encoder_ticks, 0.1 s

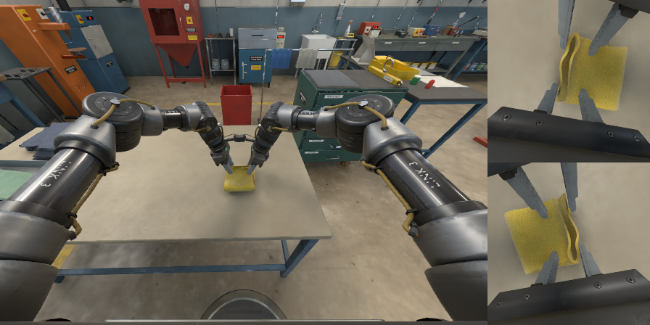R joints 94 5 -116 63 -51 23 69, 636 -27 863, 2 32 -95, 100 -5 0, 40. L joints 95 8 -119 63 -49 28 62, 640 60 863, -1 -33 -94, -100 5 0, 40. Torso joints 704. Base. Head 0 45. Camera 132 0 1403, 71 0 -71, 0 -100 0
3121,2107,729,2765,1473,2308,2831,40,3133,2136,690,2764,1494,2361,2750,40,704,0,0,2048,2048,2560

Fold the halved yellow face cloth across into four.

3120,2098,724,2740,1473,2323,2820,40,3132,2126,684,2740,1493,2375,2741,40,704,0,0,2048,2048,2560
